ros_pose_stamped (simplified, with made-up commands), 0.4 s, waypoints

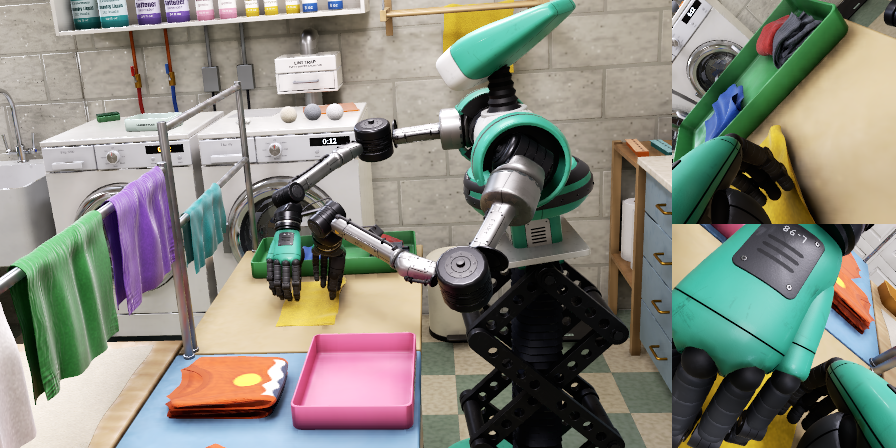R 530 113 29, 0 0 -100, 6 100 0, 36, tips 15 22 124, 21 73 126, 4 73 125, -13 73 122, -27 75 110. L 444 120 30, 14 -1 -99, 7 100 0, 37, tips 15 -21 125, 21 -73 125, 4 -72 126, -13 -73 122, -28 -75 109. Base. Camera 330 1751 675, 6 -96 -29, -100 -4 -8
right_pose: {position: {x: 0.5303, y: 0.1130, z: 0.0287}, orientation: {x: -0.030, y: -1.000, z: -0.002, w: 0.002}}
right_gripper: {position: 0.0361}
right_thumb: {thumb_x: 0.0150, thumb_y: 0.0215, thumb_z: 0.1242}
right_index: {index_x: 0.0210, index_y: 0.0726, index_z: 0.1256}
right_middle: {middle_x: 0.0039, middle_y: 0.0727, middle_z: 0.1254}
right_ring: {ring_x: -0.0128, ring_y: 0.0731, ring_z: 0.1216}
right_little: {little_x: -0.0274, little_y: 0.0750, little_z: 0.1096}
left_pose: {position: {x: 0.4437, y: 0.1199, z: 0.0304}, orientation: {x: 0.034, y: 0.997, z: -0.002, w: 0.068}}
left_gripper: {position: 0.0365}
left_thumb: {thumb_x: 0.0151, thumb_y: -0.0210, thumb_z: 0.1246}
left_index: {index_x: 0.0209, index_y: -0.0726, index_z: 0.1254}
left_middle: {middle_x: 0.0037, middle_y: -0.0724, middle_z: 0.1257}
left_ring: {ring_x: -0.0126, ring_y: -0.0731, ring_z: 0.1218}
left_little: {little_x: -0.0279, little_y: -0.0749, little_z: 0.1094}
base: {forward: 0.0000, left: 0.0000, turn_left: 0.000}

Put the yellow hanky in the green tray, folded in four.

right_pose: {position: {x: 0.5289, y: 0.1132, z: 0.0161}, orientation: {x: -0.030, y: -1.000, z: -0.002, w: 0.002}}
right_gripper: {position: 0.0363}
right_thumb: {thumb_x: 0.0151, thumb_y: 0.0213, thumb_z: 0.1242}
right_middle: {middle_x: 0.0039, middle_y: 0.0728, middle_z: 0.1253}
right_ring: {ring_x: -0.0127, ring_y: 0.0731, ring_z: 0.1216}
right_little: {little_x: -0.0274, little_y: 0.0752, little_z: 0.1096}
left_pose: {position: {x: 0.4449, y: 0.1190, z: 0.0175}, orientation: {x: 0.034, y: 0.998, z: -0.004, w: 0.061}}
left_thumb: {thumb_x: 0.0152, thumb_y: -0.0209, thumb_z: 0.1246}
left_index: {index_x: 0.0209, index_y: -0.0727, index_z: 0.1254}
left_middle: {middle_x: 0.0037, middle_y: -0.0725, middle_z: 0.1257}
left_ring: {ring_x: -0.0126, ring_y: -0.0732, ring_z: 0.1218}
left_little: {little_x: -0.0279, little_y: -0.0751, little_z: 0.1094}
base: {forward: -0.0001, left: 0.0001, turn_left: 0.000}
